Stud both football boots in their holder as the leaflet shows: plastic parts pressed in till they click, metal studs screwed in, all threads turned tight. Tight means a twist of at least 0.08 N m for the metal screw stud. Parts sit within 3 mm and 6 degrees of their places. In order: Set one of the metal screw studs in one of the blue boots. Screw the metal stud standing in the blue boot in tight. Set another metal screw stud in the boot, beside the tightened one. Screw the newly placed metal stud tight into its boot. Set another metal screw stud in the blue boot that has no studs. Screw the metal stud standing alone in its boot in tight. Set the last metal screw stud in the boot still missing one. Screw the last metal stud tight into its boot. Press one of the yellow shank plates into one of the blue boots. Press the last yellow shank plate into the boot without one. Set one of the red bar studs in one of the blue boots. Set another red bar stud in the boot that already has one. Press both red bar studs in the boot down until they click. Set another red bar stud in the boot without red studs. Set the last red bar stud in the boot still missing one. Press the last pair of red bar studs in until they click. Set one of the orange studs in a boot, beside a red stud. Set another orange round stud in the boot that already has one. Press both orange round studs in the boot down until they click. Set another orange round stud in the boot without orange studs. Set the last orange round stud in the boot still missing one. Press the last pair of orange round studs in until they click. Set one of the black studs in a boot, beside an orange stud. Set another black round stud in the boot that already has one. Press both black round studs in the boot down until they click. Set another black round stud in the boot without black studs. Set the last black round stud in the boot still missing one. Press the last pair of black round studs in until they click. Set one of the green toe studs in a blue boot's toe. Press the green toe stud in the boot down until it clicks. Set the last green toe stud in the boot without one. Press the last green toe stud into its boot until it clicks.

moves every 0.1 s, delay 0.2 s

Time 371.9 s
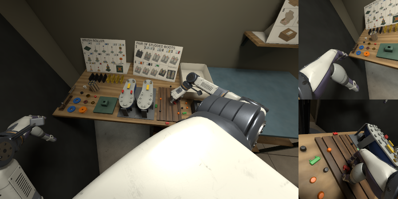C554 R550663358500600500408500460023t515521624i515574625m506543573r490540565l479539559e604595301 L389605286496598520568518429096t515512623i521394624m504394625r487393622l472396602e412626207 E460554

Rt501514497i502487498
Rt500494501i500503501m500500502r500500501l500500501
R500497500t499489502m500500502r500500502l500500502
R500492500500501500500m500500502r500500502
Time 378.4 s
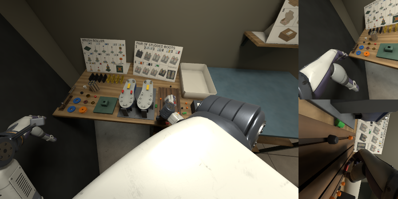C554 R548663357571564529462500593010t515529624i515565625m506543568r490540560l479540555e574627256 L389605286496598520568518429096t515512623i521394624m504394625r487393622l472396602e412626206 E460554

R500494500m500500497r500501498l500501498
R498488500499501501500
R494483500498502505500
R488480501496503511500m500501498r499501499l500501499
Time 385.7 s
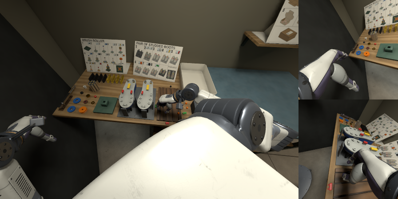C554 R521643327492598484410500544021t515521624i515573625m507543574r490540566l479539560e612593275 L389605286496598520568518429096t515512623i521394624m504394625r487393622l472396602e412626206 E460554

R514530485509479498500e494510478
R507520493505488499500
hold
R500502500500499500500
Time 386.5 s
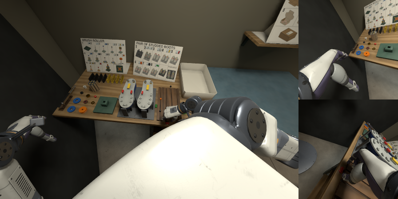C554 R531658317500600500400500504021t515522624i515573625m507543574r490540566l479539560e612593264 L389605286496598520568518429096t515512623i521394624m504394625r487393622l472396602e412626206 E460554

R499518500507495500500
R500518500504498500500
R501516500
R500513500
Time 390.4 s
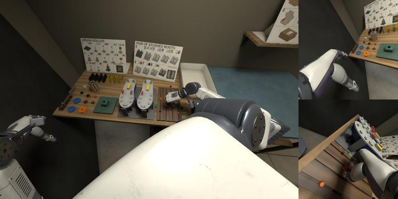C554 R537657349501600508400500507010t515530624i515566625m507545563r490543556l478542551e610595283 L389605286496598520568518429096t515512623i521394624m504394625r487393622l472396602e412626206 E460554

R502513513
R501513505501501500500
R500509500
hold
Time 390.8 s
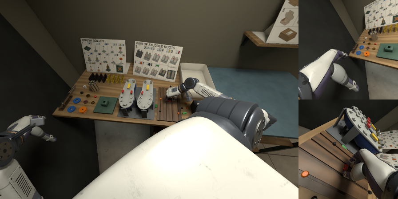C554 R539661361501600508401500510010t515530624i515566625m507545563r490543556l478542551e606598291 L389605286496598520568518429096t515512623i521394624m504394625r487393622l472396602e412626206 E460554

hold
hold
Rt501511497i502489497
Rt500504499i500496499
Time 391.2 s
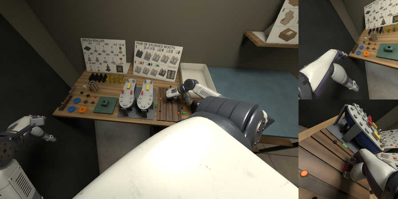C554 R539663361501600508401500511010t515530624i515566625m507545563r490543556l478542551e606598291 L389605286496598520568518429096t515512623i521394624m504394625r487393622l472396602e412626207 E460554

Rt500499500i500501500
Rt500497500i500503500
Rt500495500i500505500
Rt500494500m500499505r500498504l500499501
Rt500496500i500502500m500499506r500499503l501498505
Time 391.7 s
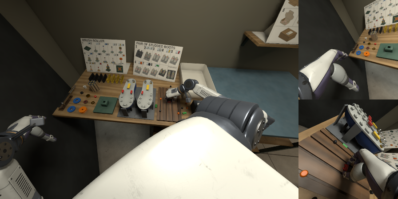C554 R539663361501600508401500511015t515527624i515569626m507545563r490543556l478542551e606598291 L389605286496598520568518429096t515512623i521394624m504394625r487393622l472396602e412626207 E460554

Rm499500506r500498507l500499504
Rm499500506r500500504l500499503
Rm500500502r500500504l500500502
R500499500m500500502r500500502
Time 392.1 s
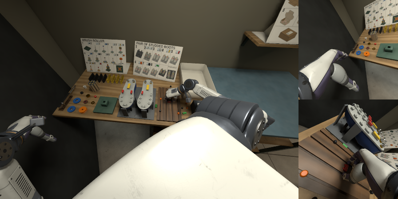C554 R539663361501600508401500511020t515523624i515571626m506544570r490541562l478540556e606598291 L389605286496598520568518429096t515512623i521394624m504394625r487393622l472396602e412626207 E460554

R500495500500501500500i500499500m500500502r500500502l501500502
R500491500500502500500
R500491500500505500500m500500502r500499501l500500502
R500494499500507500500r500499501
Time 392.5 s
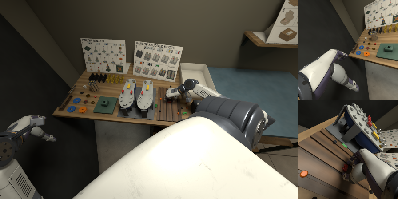C554 R539661361501600508401500511020t515523624i515571626m506543572r490541564l479540558e606598291 L389605286496598520568518429096t515512623i521394624m504394625r487393622l472396602e412626206 E460554

Rr500499501
R500499500l501499501
R500500500499501500500
hold
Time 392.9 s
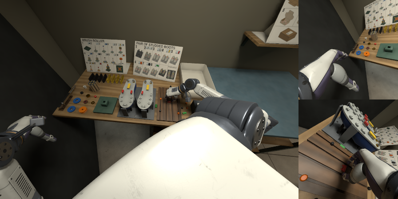C554 R539659361502600508402500518019t515523624i515571626m506543574r490540566l478540559e607597289 L389605286496598520568518429096t515512623i521394624m504394625r487393622l472396602e412626207 E460554

hold
hold
R500498500500507501500t500503499i500496499
R499496500500515501500t501507499i501492499m500500499r500500499l500501498
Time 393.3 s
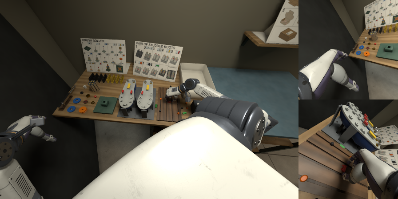C554 R539659361502600508402500519019t515523624i515571626m506543574r490540566l479539560e607597289 L389605286496598520568518429096t515512623i521394624m504394625r487393622l472396602e412626207 E460554

R499495498499525501500t500502500i500497500m500500501r500501500l500501500
R499493498499532500500t500506499i501494499m500500499r500500499l500500499
R499493498498536501500t499500500i500499500m500501501r500500501l500500501
R499493498498537501500t499499501i499502501
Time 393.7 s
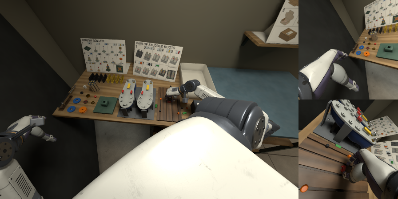C554 R539658360502600506409499541013t516527624i516566625m506543574r490540565l479540559e607599285 L389605286496598520568518429096t515512623i521394624m504394625r487393622l472396602e412626206 E460554

R499494498499538502500t500497501i499504501e473535468
R500494498499538501500e466538469
R500495498499537501500
R499495498499537501500
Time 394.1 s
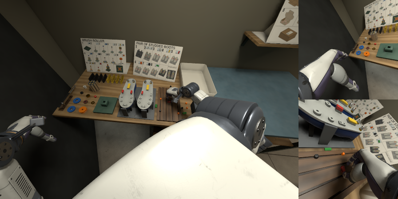C554 R539655359502600503440499580014t515526624i515567626m506544574r490540566l479539560e601608274 L389605286496598520568518429096t515512623i521394624m504394625r487393622l472396602e412626206 E460554

R499497498499537502500
R499498498500536502500
R500500498500529501500
R499501499500520500500
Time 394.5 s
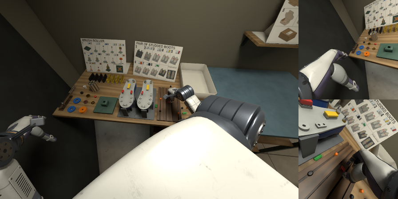C554 R539654359500600501486499599015t515526624i515568626m506544574r490540566l479539560e585622265 L389605286496598520568518429096t515512623i521394624m504394625r487393622l472396602e412626207 E460554

R500502500499511500500
hold
hold
hold
